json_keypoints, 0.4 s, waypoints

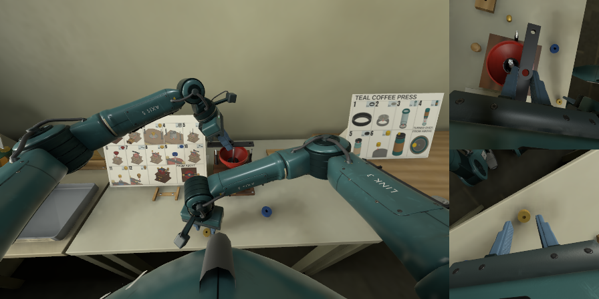R 313 52 47, 1 0 -100, 25 97 0, 41. L 512 -29 234, 0 -49 -87, -100 0 0, 22. Base. Head -2 41. Camera 114 -3 558, 75 -2 -66, -3 -100 0
{"right": {"points": [311.4, 52.3, 166.7, 304.9, 22.5, 46.7, 320.2, 81.5, 46.7]}, "left": {"points": [511.7, 30.6, 337.9, 491.1, -28.6, 233.5, 532.9, -28.5, 233.5]}, "base": [0.0, 0.0, 0.000], "head": [-0.031, 0.719]}

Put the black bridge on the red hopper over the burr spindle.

{"right": {"points": [312.7, 52.6, 133.0, 306.2, 22.7, 13.0, 321.5, 81.7, 13.0]}, "left": {"points": [540.4, 14.8, 327.0, 530.7, -44.6, 222.7, 550.9, -44.5, 222.7]}, "base": [0.0, -0.2, 0.000]}
